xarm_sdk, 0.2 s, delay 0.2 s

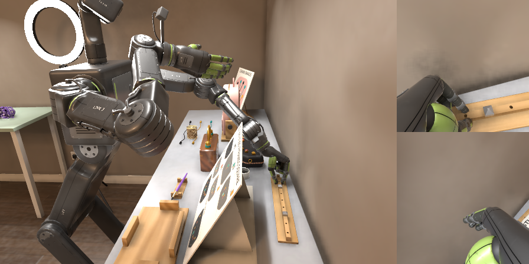R 411 -21 508, 45 89 -1, 82 -42 -38, 96, tips 15 -12 123, 21 106 124, 4 106 125, -13 107 122, -28 104 102. L 644 57 25, 1 -40 -91, -99 -14 5, 1, tips 14 -35 124, 16 -56 126, 6 -45 63, -10 -43 56, -22 -42 51. Base. Camera 476 -870 577, -14 93 -35, 99 13 -5
right.set_servo_cartesian([411.5, -20.8, 508.5, -92.2, -67.6, -24.9])
right.set_gripper_position(850)
right.move_thumb(14.9, -12.0, 123.1)
right.move_index(21.1, 105.6, 124.2)
right.move_middle(3.9, 106.3, 125.3)
right.move_ring(-12.6, 106.7, 121.6)
right.move_little(-28.2, 104.4, 102.2)
left.set_servo_cartesian([643.7, 56.7, 24.8, 176.9, -23.7, -80.9])
left.set_gripper_position(6)
left.move_thumb(14.4, -34.5, 123.8)
left.move_index(16.0, -55.5, 125.6)
left.move_middle(6.3, -44.9, 63.0)
left.move_ring(-10.0, -43.5, 55.7)
left.move_little(-21.9, -42.1, 50.9)
base.move(0.0, 0.0, 0.0)

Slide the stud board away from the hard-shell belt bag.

right.set_servo_cartesian([411.8, -21.4, 508.4, -92.3, -67.6, -24.9])
left.set_servo_cartesian([643.2, 35.5, 24.3, 176.9, -23.7, -80.8])
left.set_gripper_position(0)
left.move_thumb(21.2, -54.3, 116.4)
left.move_index(18.9, -38.2, 118.5)
left.move_middle(6.3, -44.5, 63.0)
left.move_ring(-10.3, -42.9, 55.9)
left.move_little(-21.6, -42.2, 51.0)
base.move(0.0, -0.1, 0.0)
